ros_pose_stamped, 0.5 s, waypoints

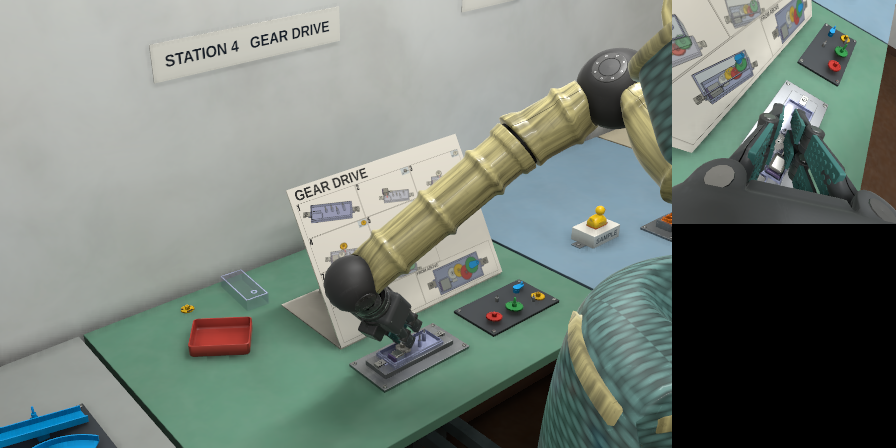R 661 133 59, 44 -50 -74, -75 -66 0, 12. Camera -513 490 900, 87 -18 -46, -21 -98 -3
pose: {position: {x: 0.6608, y: 0.1334, z: 0.0587}, orientation: {x: 0.852, y: -0.382, z: 0.326, w: 0.149}}
gripper: {position: 0.0123}

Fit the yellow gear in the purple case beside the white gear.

pose: {position: {x: 0.6737, y: 0.1010, z: 0.0808}, orientation: {x: 0.859, y: -0.367, z: 0.329, w: 0.143}}
gripper: {position: 0.0353}
